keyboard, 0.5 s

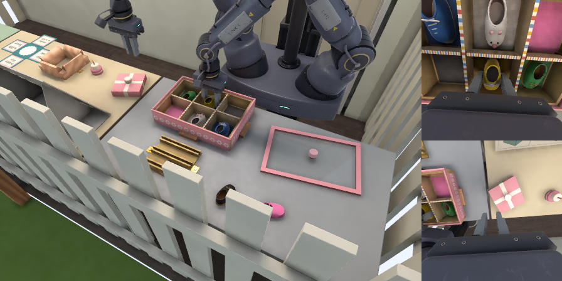R -296 551 871, 0 100 0, -88 0 47, 20. L -24 702 763, 1 100 0, -87 0 49, 39. Base. Camera 732, -3 77 63, 100 4 0

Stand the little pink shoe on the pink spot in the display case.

L> d1 f7 z11
